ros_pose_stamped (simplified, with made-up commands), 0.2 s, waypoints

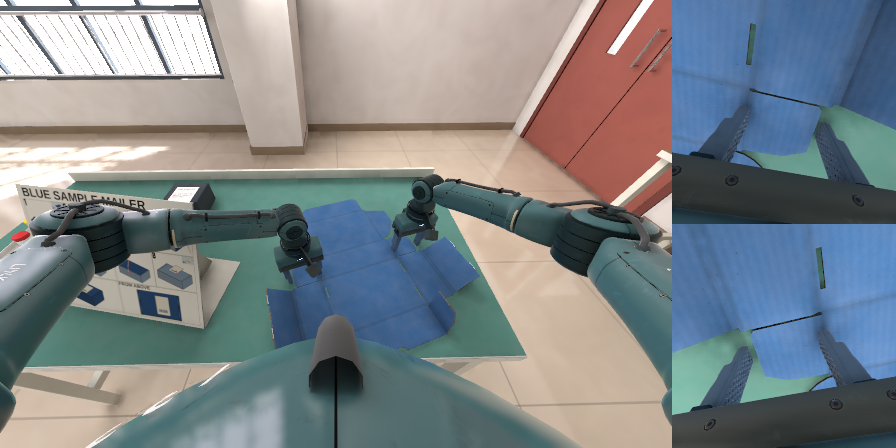R 557 -215 14, -2 5 -100, -34 94 5, 71. L 452 86 14, 2 -5 -100, -32 95 -5, 71. Base. Head 0 46. Camera 109 0 565, 70 0 -72, 0 -100 0
right_pose: {position: {x: 0.5573, y: -0.2149, z: 0.0144}, orientation: {x: 0.171, y: -0.985, z: -0.026, w: 0.004}}
right_gripper: {position: 0.0710}
left_pose: {position: {x: 0.4518, y: 0.0860, z: 0.0143}, orientation: {x: -0.164, y: 0.986, z: -0.024, w: 0.007}}
left_gripper: {position: 0.0713}
base: {forward: 0.0000, left: 0.0000, turn_left: 0.000}
head: {pan: 0.000, tilt: 0.801}

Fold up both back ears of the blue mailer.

right_pose: {position: {x: 0.5542, y: -0.2073, z: 0.0148}, orientation: {x: 0.172, y: -0.984, z: -0.035, w: 0.006}}
right_gripper: {position: 0.0700}
left_pose: {position: {x: 0.4538, y: 0.0790, z: 0.0159}, orientation: {x: -0.164, y: 0.986, z: -0.033, w: 0.008}}
left_gripper: {position: 0.0707}
base: {forward: -0.0001, left: 0.0002, turn_left: 0.000}
